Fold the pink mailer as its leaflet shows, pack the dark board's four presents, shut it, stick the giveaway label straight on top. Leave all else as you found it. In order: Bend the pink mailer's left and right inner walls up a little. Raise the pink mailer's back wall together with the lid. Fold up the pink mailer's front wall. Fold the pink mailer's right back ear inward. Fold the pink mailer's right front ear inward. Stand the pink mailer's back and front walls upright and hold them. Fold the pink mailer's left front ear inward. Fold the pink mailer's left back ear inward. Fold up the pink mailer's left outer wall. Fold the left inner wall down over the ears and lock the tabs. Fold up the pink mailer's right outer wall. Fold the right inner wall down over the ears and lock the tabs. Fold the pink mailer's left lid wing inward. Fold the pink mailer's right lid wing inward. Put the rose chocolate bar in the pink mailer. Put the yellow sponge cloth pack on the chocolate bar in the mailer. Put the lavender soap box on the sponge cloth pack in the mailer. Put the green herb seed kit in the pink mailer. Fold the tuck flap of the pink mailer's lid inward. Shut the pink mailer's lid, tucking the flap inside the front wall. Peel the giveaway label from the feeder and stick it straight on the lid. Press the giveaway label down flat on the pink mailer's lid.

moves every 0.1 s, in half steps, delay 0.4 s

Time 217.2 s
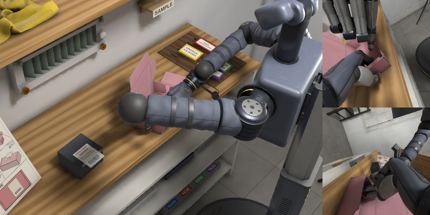C545 R520828571434575493474469409000t521544580i518546624m506543574r490540566l478539560e607794659 L508847571500600499454499411005t515463623i520442625m504444624r488445621l472446609e493744494

L502500502500494500500t500498500i500501500m500501500r500501500
L503500505500488500500t500501500i500499500m500499500r500499500l500499500
L505498507502486500500t500502500i500498500m500498500r500498500l500497500
L504498509502486500500t500503500i500496500m500496500r500496500l500496500
L503498507500490500500i500496500
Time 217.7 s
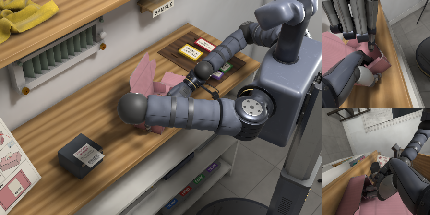C545 R520828571434575493474469409000t521544580i518547624m506543574r490540566l478539560e607794659 L508847571500600500454499411005t515463623i520442625m504444624r488445621l472447609e493744494

Ll500498500
Li500498500m500498500r500496500l500497500
Lt500501500m500498500r500495500l500493500
R503496505500502498500 Lt500497501i501504500m500503501r500505500l500502500
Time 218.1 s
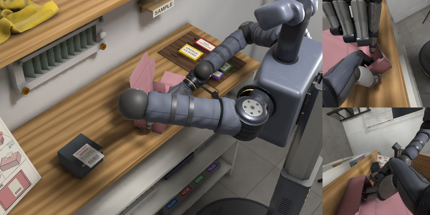C545 R520828571434575493474469409000t521544580i518547624m506543574r490540566l478539560e607794659 L508847572500600500464500407012t515467624i520440625m504441624r488442622l472443609e494741497

R516478534495506483500 Li501505500m500503501r500505500l500506500
R531458565489510470500 Lt500496501i501505500m500504501r500506500l500506500
R533454585484518466500 L500500500500498500500t500495500i500505500m500505500r500506500l501505500
R527460595482524466500 Lt500499500i500505500m500505500r500501500l501501500
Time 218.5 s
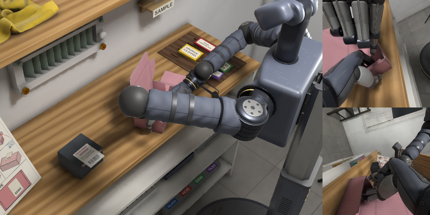C545 R520828571434575493474469409000t521544580i518547624m506543574r490540566l478539560e607794659 L508847572500600500464500407015t515467624i520437625m504438624r488438622l472440609e494741497

R520468599480528468500 L500498500500498500500i500506500m500506500
R516470599479530470500 L500500498500498500500t501491497i500503499m501501499r500502499l500501499
R516472601479530470500 Lt502479493i499507497m501503498r500503499
R515474594479528470500 Lt503469487i499512494m501505496r500504498
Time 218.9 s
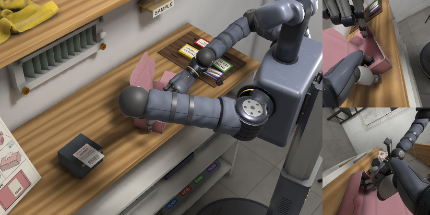C545 R525822583447585492462468413000t521544580i518547624m506543574r490540566l478539560e612781667 L508847572500600500465500406008t515465625i521443626m504443626r488444622l472445610e494741497

R509484559487516481500 L500500500t503469486i499515493m500507496r501504498
R503494519495506493500 Lt503471487i498517493m500508496
R500502500 Lt502471487
Lr500503499
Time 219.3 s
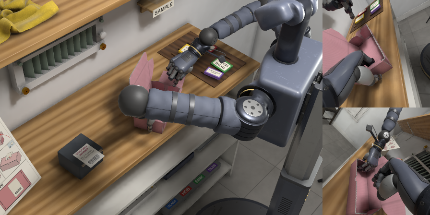C545 R530815604466593488437468429000t521544580i518547624m506543574r490540566l478539560e626769673 L508847572500600500466500406005t515465625i521445626m504445626r487445622l472446609e494740497

hold
hold
Rt500500503i499505502m500500501
Rt497496520i497527504m499505511r500500505l500500501
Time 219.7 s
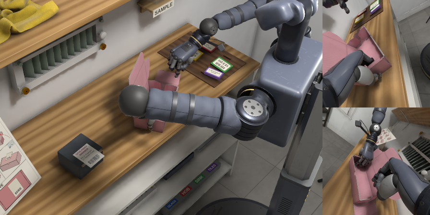C545 R532813612472595484429469437000t521544580i518547624m506543574r490540566l478539560e630766673 L508847572500600500466500406003t515463624i520444626m504445625r488446621l472446609e494740497

Rt496475539i499555499m498525534r498509528l500500516
Rt496444536i503566488m498564538r497548548l497520539
Rt495426507i502553481m499578520r493580535l493562538
Rt498443489i504527485m500558501r499580509l491581510 Lt502472488i501518492
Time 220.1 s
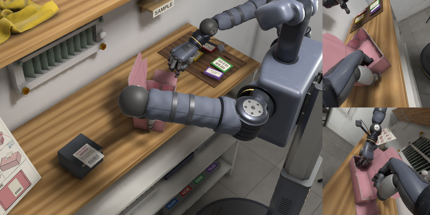C545 R532813612472595485429469436000t521544581i517548625m506543575r490540566l478539560e630766673 L508847572500600500466500406003t515462624i519443626m503445625r487446621l472446609e494740497

Rt498471485i503514489m500527493r502547490l494562488
Rt500490492m500511496r503519491l499528483
Rt500497496l501509491
Rm500503498l501505495
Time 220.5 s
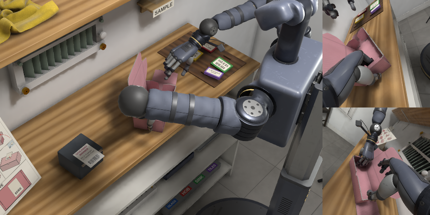C545 R532813611473595485429469436096t516494623i518616617m504600617r485581615l474558601e630766673 L508847572500600500466500406003t515462624i519443626m503445625r487446621l472446609e494740497

R502500509500498500500t501507506i500492507m500491507r500491507l502494506
R508502522498494500500t500511509i500488510m500488510r500487510l502492508
R514504533496492499500t500511508m500488509r500487510l502491509
R515504537496492499500t500508505i500489508m500488508r500488508l500491508
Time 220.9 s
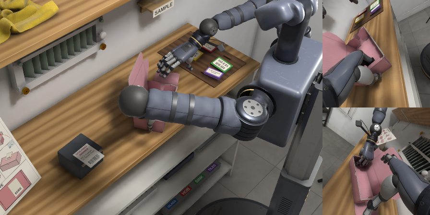C545 R532813611472595485429469436096t515465608i521629607m504630609r487630605l470621588e630766673 L508847572500600500466500406003t516463625i522444626m504445625r487446621l472446609e494740497

R515504537496492497500t500505503i500489507m500488507r500488507l500490508
R514504535496492497500t500504502i500489507m500488506r500488505l500490507 L500500498500502500500
R514506535496492499500t500503502i500489505m500488503r500489503l501490506 L499500496500504500500
R514506535496492499500t500504503i500488503m500489501r500490501l501490505 L499500494500508500500
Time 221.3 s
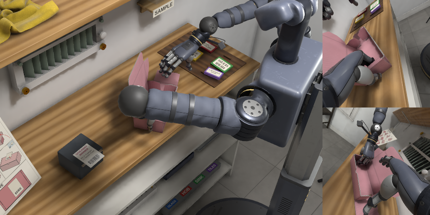C545 R533814615473595482432468434096t515474615i521619615m504619618r487619614l472615594e633766673 L508847572500600500466500406003t516463625i522444626m504445625r488446621l472446609e494740497

R514506533496492497500t500507504i500489501m500487500r500486501l500494503 L499498494500510500500
R513508531498492498500t500508504i500490500m500487500r500487500 L499498494500512500500
R511510528498492500500t500512503i500487500m500487500r500488500 L498500491500514500500
R509512526498494500500t500511502i500486500m500488500r500488500l500495502e502498500 L500500492500514500500
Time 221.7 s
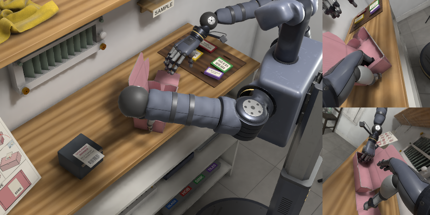C545 R537815623475594478435467431096t515480618i521607624m504605625r488605621l472603603e638767673 L508847572500600500465500406003t516463625i522444626m504445625r488446621l472446609e494741496

R508516522498496500500t500509501i500486500m500488500r500488500l501487503 L500500492500512500500
R507518520498496502500t500512500i500493500m500495500r500495500l501482503 L499500494500510500500
R507522520498496502500t500514500i500495500m500495500r500495500l500490501 L499500496500508500500
R507526520498496502500t500513500i500496500m500497500l500494500 L500500498500506500500
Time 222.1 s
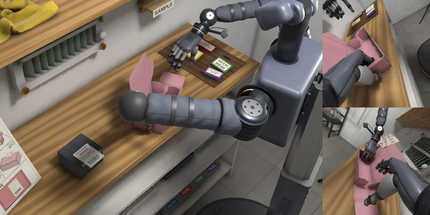C545 R539817630478594475439466428086t515489623i521591625m504588625r488589621l472597606e640769673 L508847570500600500457500410003t516463625i522444626m504445625r488446621l472446609e493743493

R507530520498498502500t500513500l500497500 L502500498500504500500t500472487
R507532520498498502500t500504500
R507532520498496502500t501512499i500493499m500496499
R506532521498496502500t500501500i501500500m499500500
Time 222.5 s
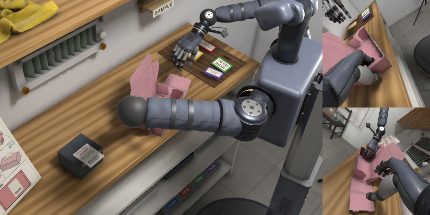C545 R541820634478593472442465427059t515504624i521579625m504578625r488579622l473581609e640769672 L508847569500600500450500413003t516463625i522444626m504445625r488446621l472446609e493745491

R506532521498496502500t501511499i500495500m500497500
R507532520498498502500t500499501i500503501m500502501
R505532517498498502500
R505532515497498504500
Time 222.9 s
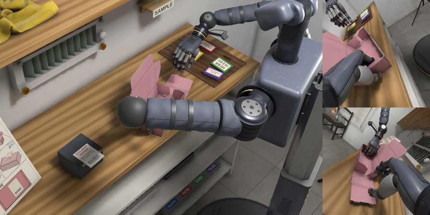C545 R542827638477593470444462426044t515515624i521574625m504575625r488576622l473578609e640773672 L508847569500600500448500414003t516463625i522444626m504445625r488446621l472446609e493746491

R506532513495498503500
R506536511495500503500
R503530507
R502514502
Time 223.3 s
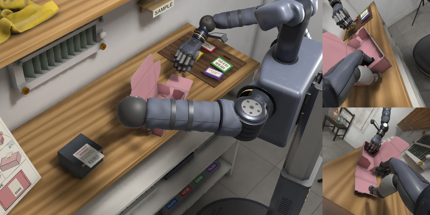C545 R544834643477592468446460426039t515520624i521574625m504575625r488576622l473578609e640776671 L508847569500600500449500414003t516463625i522444626m504445625r488446621l472446609e493746491

R500502500500500500500
hold
hold
hold
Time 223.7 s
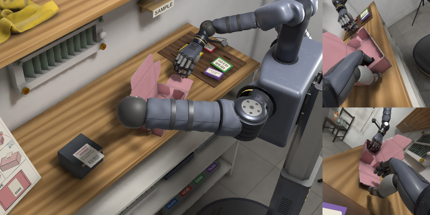C545 R545841645475590465447457427042t515518625i521575625m504576625r488576622l473578609e639780670 L508847569500600500449500414003t516463625i522444626m504445625r488446621l472446609e493746491

R494472491507520493500t500497500i500504500m500503500r500503500l500503500e523466508
R487448483510540488500t500488500i500512500m500512500r500511500l500512500e538442513
R491454482503546484500t500480500i500520500m500519500r500518500l500518497e535452509
R496480487491542482500t500475499i500521500m500524500r500521500l500520494
R499496496482540478500t500475495i500525495m500526496r500526496l500516492 Lt499472487i497519491
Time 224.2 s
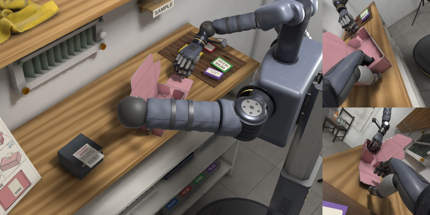C545 R544841645475590466446457427042t515518625i521575625m504576625r488576622l473578609e639780670 L508847569500600500449500414003t516463625i522444626m504445625r488446621l472446609e493746491

R500502500476542475500t500478492i500525490m500524492r500525492l499523485 L498500502
R502506500472542474500t500478488i500519489m500520489r500521489l498522483
R502508498472542476500t498484490i500515490m500513491
R504508499472542476500t500491493m500508494r500509494
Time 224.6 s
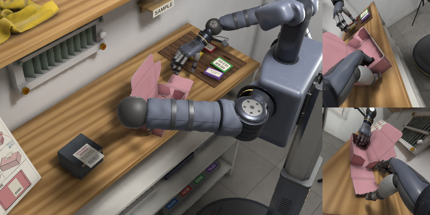C545 R543833642477594473421466449088t515495625i521598626m504599626r487597622l473597606e645771671 L508847568500600500448500414003t516463625i522444626m504445625r487446621l472446609e493745491

R504508499472542474500m500504497
R502508498472540474500
R500508498474540477500e495478505
R499508496473538479500e489476506
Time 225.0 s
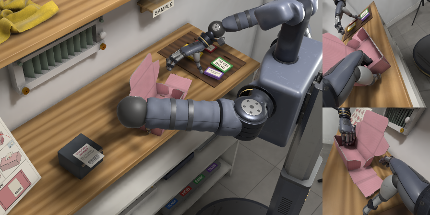C545 R543835641484590460405475482096t514470613i521622613m504622614r487622611l471621589e646769672 L508847569500600500448500414003t513463624i516444625m503445625r487446621l472446609e493745491

R494508487474534485500e489486504
R478506467472526495500e477506502
R461504446471520505500e463520501
R449504434468518508500e455530500 Lt503472488
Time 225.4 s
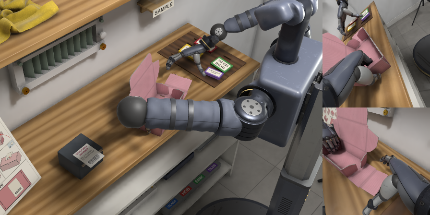C545 R544836641485584447401492515096t515469611i521625612m504625612r487626609l471621588e646765672 L508847569500600500448500414003t513463624i516444625m503445625r487446621l472446609e493745491

R446508429468516510500e444532496
R452520428478510508500e423516498
R465534435e413498498
R479524459500502502500e437490498
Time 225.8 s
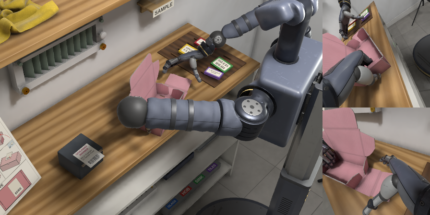C545 R537837632476571434406499534096t515469611i521625612m504625612r487626609l471621588e641766673 L508847569500600500448500414003t513463624i516444625m503445625r487446621l472446609e493745491

Re476492500
hold
hold
R502500500
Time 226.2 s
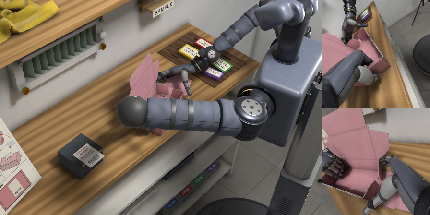C545 R528841617469561427408500539096t515469611i521625612m504625612r487626609l471621588e626769673 L508847569500600500448500414003t513463624i516444625m503445625r487446621l472446609e493745491

Li503520491
R498500498t500506505i500491507m500492507r500491507l501492508 L500500500500498500500t501485495i503512495m501504498r500501500
R499502494t500511508i500488509m500489509r500488509l501490510 L502498502500494500500t499500500i499500500m500501500r500500501
R498502491i500494504m500490507r500494504l501495505 L503498505500492500500t499501500i496499500m500498500r500498500l500498500
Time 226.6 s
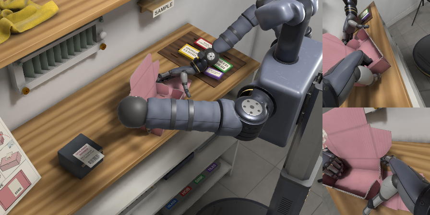C545 R528842617468561428408500540096t515469611i521625612m504625612r487626609l471621588e623769673 L508847569500600500448500414003t513463624i516444625m503445625r487446621l472446609e493745491

R498504491t500507504i500500499r500495503l501496503 L503498505500492500500t499502499i498497500m499497500r500497499l500497500
R498504489t500501501i501494503m500500499r500495503l500496503 L501500504500490500500t500501499i498495500m500495500r500496499l500495500
Rt501497497 L501500504500490500500t500504499i499491500m500492500r500491500l500491500
Rt501500499i500489506m500498501r500494503l500495504 L501498504500492500500t502502499i502493500l500492500
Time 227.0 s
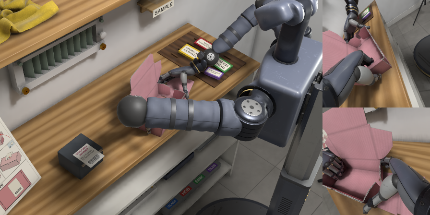C545 R527842616468561428409500540096t515476617i520618618m504616620r487616616l471613596e622768672 L508847569500600500452500413008t513467625i518444625m504444625r487445622l472446609e493744492

Rt501504500m500496502r500495503l500495504 Li503497500r500494500l500493500
Rt500505502 Lt502497498i503500500r500498500l500496500
Rt499506503i500495503m500497502r500497501l500497502 Lt501495498i502501500m501500500
Rt500506503i500494503m500497502r500497500 L500500500t501494499i502500500
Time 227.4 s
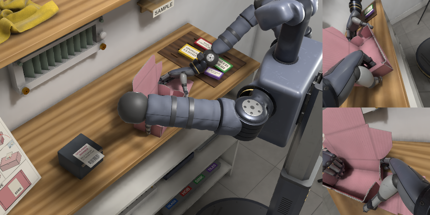C545 R527843616468561428409500540096t515475616i521616619m504615620r488612619l472609599e621768672 L508847570500600500457500410021t513474625i516437625m503438625r487439621l472439609e494743493

Rt500507503i500492504m500496502r500497500l500498501 Lt500495499i501501500r500503500l500502500
R498502498t500508503i500490504m500495502r500497500 Lt500488498i500505499m500503499r500506500l500505500
Rt499506502i500490504r500497500l500498501 Lt501481495i500509497m500505498
Rt499502500i500492503m500498501 L498496500507500507500t502477494i500510497m500505498
